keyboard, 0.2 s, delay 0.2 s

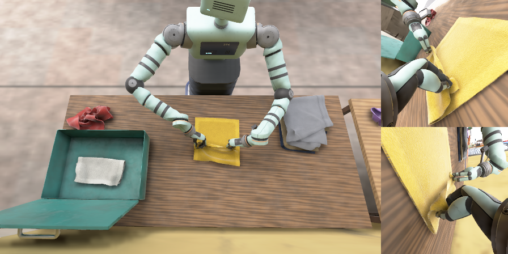R 38 1099 268, 0 82 -57, 100 -2 -4, 0, tips 12 29 105, 17 37 98, 4 38 96. L 219 1109 274, -1 100 -8, 100 1 -1, 0, tips 10 -35 104, 17 -34 102, 4 -44 105. Base. Camera 1135, -1 94 33, 100 1 0

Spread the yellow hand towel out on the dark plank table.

R> r4 s4 L> a1 r3 s3
